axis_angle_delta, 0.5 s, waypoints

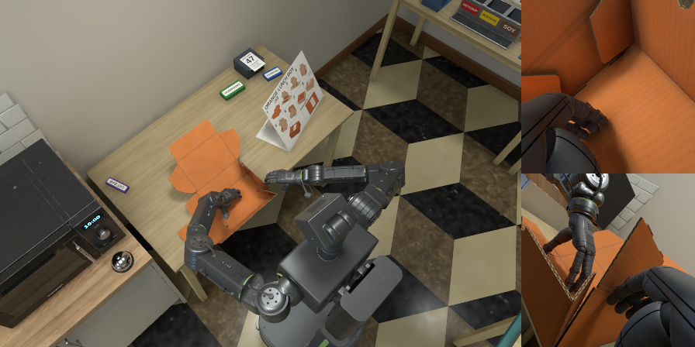R 458 -199 842, 39 32 -86, 67 54 51, 70, tips 13 -2 105, 16 81 105, 3 81 105, -11 81 102, -23 82 89. L 544 -24 793, 0 -2 -100, -10 99 -2, 81, tips 13 8 103, 18 -89 104, 3 -90 105, -11 -90 102, -23 -87 86. Base. Camera -106 399 2437, 36 -33 -87, -70 -71 -2

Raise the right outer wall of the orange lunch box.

right position: -4.4 -7.3 1.1; rotation: -0.14 0.06 -0.99 3.4; gripper: 7.1; thumb: 0.0 0.0 0.0; index: 0.3 -0.1 0.0; middle: 0.0 0.0 0.0; ring: 0.1 0.1 0.0; little: 0.0 0.0 0.0
left position: 0.1 0.3 0.8; rotation: 0.91 0.42 -0.04 1.2; gripper: 6.0; thumb: 0.0 -1.6 0.2; index: 0.0 1.3 0.1; middle: 0.0 1.1 0.0; ring: 0.0 0.9 0.0; little: 0.0 0.7 0.4
base: 0.0 0.0 0.0
